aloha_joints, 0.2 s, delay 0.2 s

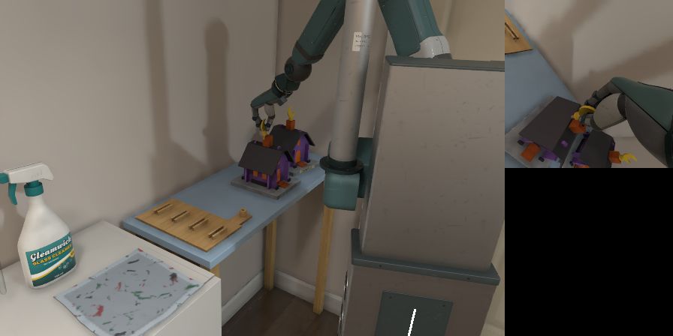R joints -53 21 125 -7 -22, 365 410 202, 24 -5 -97, 33 94 4, 2, tips 15 38 124, 21 54 125, 4 55 125. Torso joints 690. Base. Camera -836 202 582, 90 18 -40, 21 -98 2
[-0.928, 0.366, 2.186, -0.129, -0.381, 0.02, 0.015, 0.038, 0.124, 0.021, 0.054, 0.125, 0.004, 0.055, 0.125, 0.690, 0.000, 0.000, 0.000]

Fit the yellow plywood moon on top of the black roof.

[-0.861, 0.390, 2.114, -0.087, -0.374, 0.00, 0.015, 0.040, 0.123, 0.021, 0.052, 0.125, 0.004, 0.053, 0.124, 0.690, 0.000, 0.000, 0.000]
